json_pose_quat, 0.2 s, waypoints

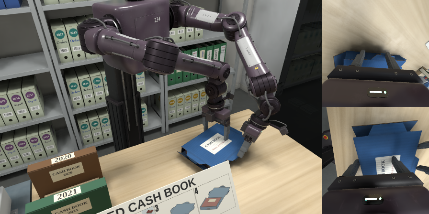R 446 54 48, 11 -2 -99, 99 -11 11, 96. L 584 31 43, -14 -34 -93, 14 -94 32, 61. Base. Camera 821 -669 693, -58 61 -54, 74 68 -3
{"right": {"position": [0.446, 0.054, 0.048], "rotation": [0.044, 0.745, 0.665, 0.037], "gripper": 0.096}, "left": {"position": [0.584, 0.031, 0.043], "rotation": [0.168, 0.981, 0.056, -0.080], "gripper": 0.061}, "base": [0.000, 0.000, 0.000]}

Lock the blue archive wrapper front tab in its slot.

{"right": {"position": [0.447, 0.053, 0.048], "rotation": [0.045, 0.747, 0.662, 0.040]}, "left": {"position": [0.582, 0.028, 0.039], "rotation": [0.112, 0.989, 0.065, -0.078], "gripper": 0.057}}
